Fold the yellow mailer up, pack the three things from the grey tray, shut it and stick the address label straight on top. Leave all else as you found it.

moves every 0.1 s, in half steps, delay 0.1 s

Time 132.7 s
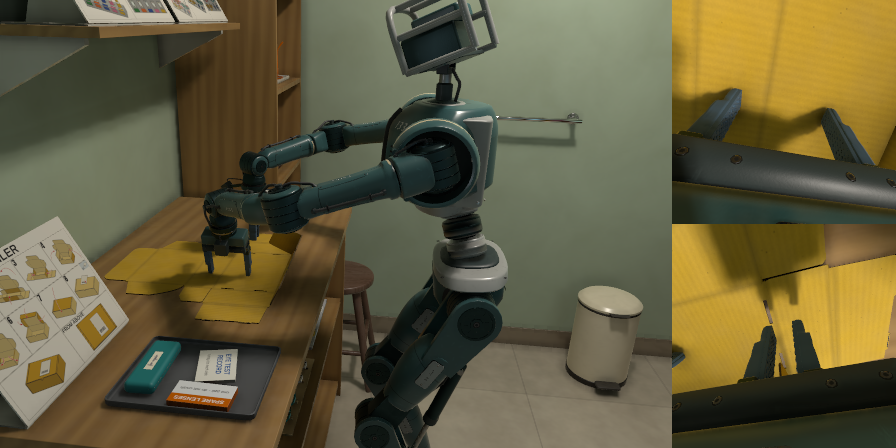C521 R440658644501600501510499599020e499592685 L434666596503597526599500489089e477597524

R436506598504500501500
R439508594
R454520570
R469536544502500500500
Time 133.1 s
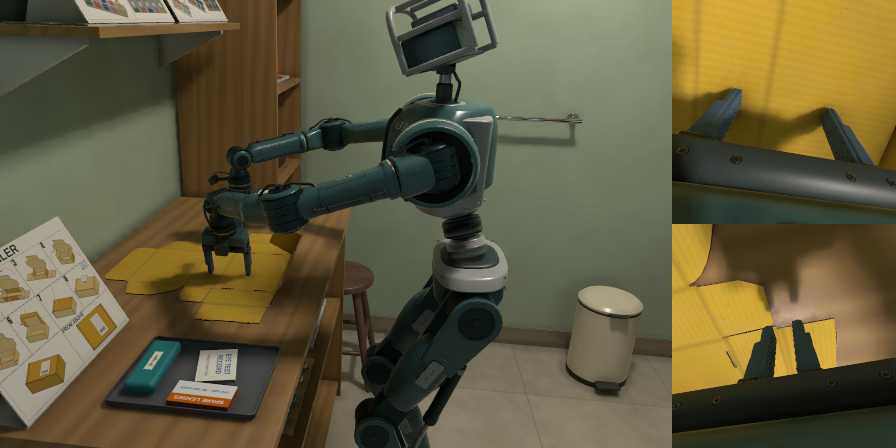C521 R430660660500600502510498599020e498591684 L434666596503597526599500489089e477597524

R481550517
R491554498
R497536486
R498514480
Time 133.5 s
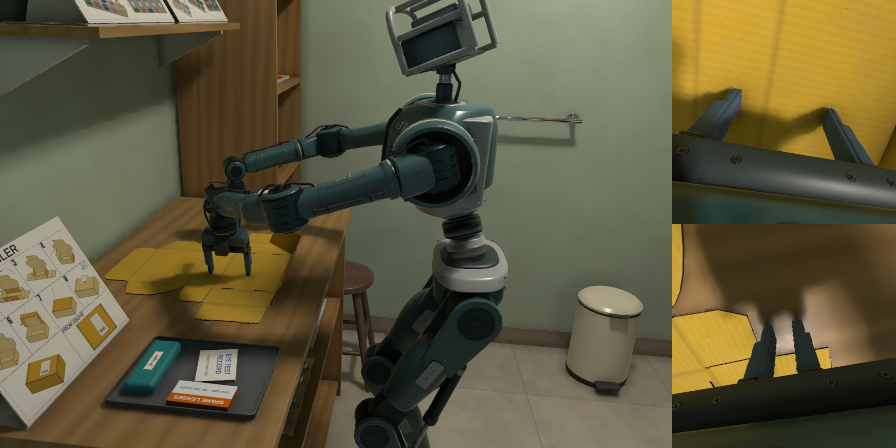C521 R428669661500600503510497599019e497595679 L434666596502597526599500489089e477597524

R496508474
R495506470
R497492478494500501500
R499478486488500501500
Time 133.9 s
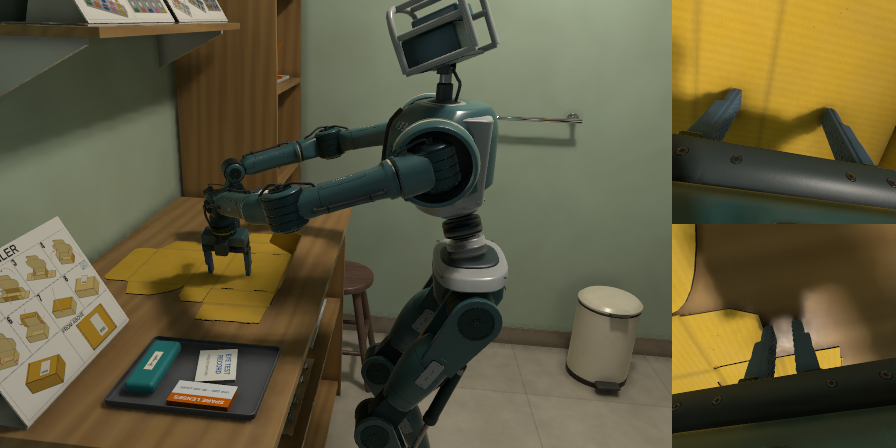C521 R427668658500600502510498599019e496595678 L434666596503597526599500489089e477597524

R499466480472498502500
R499462469456498504500
R498464453449498503500
R496466437456498504500e507504513
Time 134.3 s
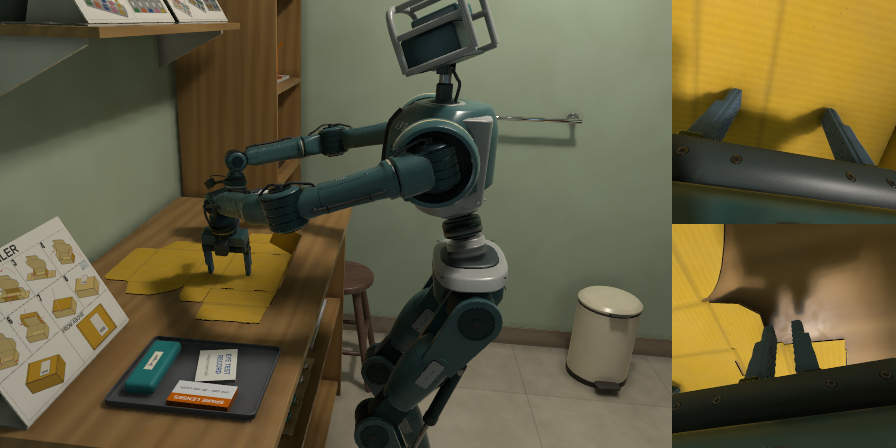C521 R427660655497598478510522597018e500595684 L434666596502597525599500489089e477597524

R495474421472498502500e497500495
R494488411e486500476
R495510407
R494524417
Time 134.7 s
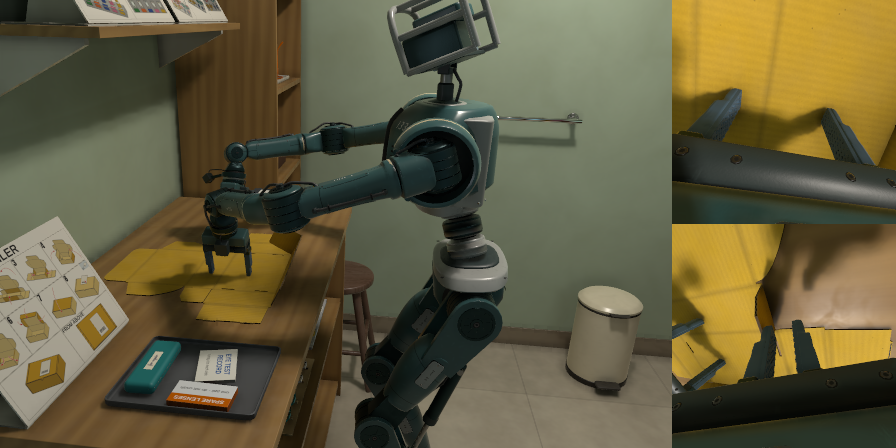C521 R425657637497594466509534594020e498595681 L434666596503597526599500489089e477597524

R491524434506500501500
R492536444514500499500
R492544457528500498500
R494540473536500496500
